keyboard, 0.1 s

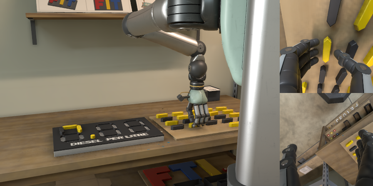R 587 148 951, 0 100 0, -96 0 29, 126, tips 0 -75 145, 23 74 147, 0 74 147, -23 74 147. L 237 391 1119, -1 100 0, -38 0 92, 31, tips 0 25 145, 23 -23 146, 0 -24 146, -23 -24 146. Base. Camera 425, 0 23 97, 100 1 0

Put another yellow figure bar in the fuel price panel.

L> x19 thumb 0 -3 0 index 0 3 0 middle 0 3 0 ring 0 3 0
